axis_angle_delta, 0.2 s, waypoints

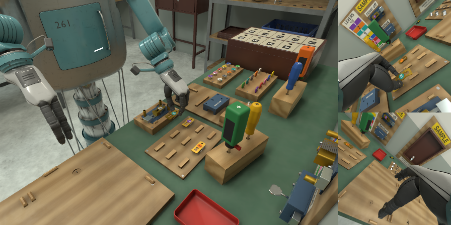R 424 -209 1005, 0 0 -100, 100 0 0, 96, tips 15 -12 123, 21 106 124, 4 106 125. L 476 131 889, 6 -3 -100, -99 -15 -5, 8, tips 15 -29 124, 17 -59 126, 7 -44 63. Base. Camera 884 -252 1317, -60 51 -61, 67 75 -3

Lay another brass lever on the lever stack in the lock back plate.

right position: 0.0 0.0 0.0; rotation: -0.40 -0.90 0.17 0.2
left position: -7.9 0.9 -0.2; rotation: -0.61 0.06 0.79 2.1; gripper: 0.0; thumb: 0.2 -1.7 -0.5; index: 0.2 1.5 -0.6; middle: 0.0 0.0 0.0
base: 0.0 0.0 0.0
